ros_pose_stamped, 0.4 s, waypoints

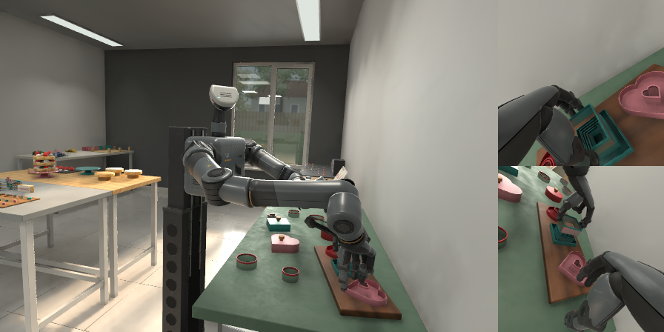R 666 -379 110, -1 -1 -100, 39 92 -1, 55, tips 17 11 124, 27 82 125, 6 83 125, -13 40 67. L 643 -136 98, 1 0 -100, -94 -34 -1, 70, tips 17 -3 123, 27 -90 124, 6 -89 124, -13 -40 65. Base. Camera 691 -1134 481, -39 91 -13, 92 40 5
right_pose: {position: {x: 0.6659, y: -0.3790, z: 0.1096}, orientation: {x: -0.199, y: -0.980, z: 0.004, w: 0.003}}
right_gripper: {position: 0.0550}
right_thumb: {thumb_x: 0.0170, thumb_y: 0.0109, thumb_z: 0.1238}
right_index: {index_x: 0.0268, index_y: 0.0822, index_z: 0.1249}
right_middle: {middle_x: 0.0056, middle_y: 0.0827, middle_z: 0.1249}
right_ring: {ring_x: -0.0131, ring_y: 0.0402, ring_z: 0.0667}
left_pose: {position: {x: 0.6427, y: -0.1358, z: 0.0981}, orientation: {x: -0.819, y: 0.574, z: -0.005, w: 0.001}}
left_gripper: {position: 0.0697}
left_thumb: {thumb_x: 0.0165, thumb_y: -0.0033, thumb_z: 0.1230}
left_index: {index_x: 0.0275, index_y: -0.0895, index_z: 0.1244}
left_middle: {middle_x: 0.0056, middle_y: -0.0894, middle_z: 0.1245}
left_ring: {ring_x: -0.0132, ring_y: -0.0403, ring_z: 0.0647}
base: {forward: 0.0000, left: 0.0000, turn_left: 0.000}

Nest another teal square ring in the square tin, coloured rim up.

right_pose: {position: {x: 0.6658, y: -0.3785, z: 0.1098}, orientation: {x: -0.198, y: -0.980, z: 0.001, w: 0.002}}
right_gripper: {position: 0.0554}
right_thumb: {thumb_x: 0.0162, thumb_y: 0.0119, thumb_z: 0.1238}
right_index: {index_x: 0.0272, index_y: 0.0819, index_z: 0.1249}
right_middle: {middle_x: 0.0056, middle_y: 0.0820, middle_z: 0.1249}
right_ring: {ring_x: -0.0131, ring_y: 0.0402, ring_z: 0.0668}
left_pose: {position: {x: 0.6447, y: -0.1383, z: 0.0858}, orientation: {x: -0.822, y: 0.569, z: -0.005, w: 0.000}}
left_gripper: {position: 0.0661}
left_thumb: {thumb_x: 0.0166, thumb_y: -0.0062, thumb_z: 0.1231}
left_index: {index_x: 0.0274, index_y: -0.0880, index_z: 0.1245}
left_middle: {middle_x: 0.0056, middle_y: -0.0881, middle_z: 0.1244}
left_ring: {ring_x: -0.0132, ring_y: -0.0403, ring_z: 0.0648}
base: {forward: -0.0002, left: 0.0000, turn_left: 0.000}
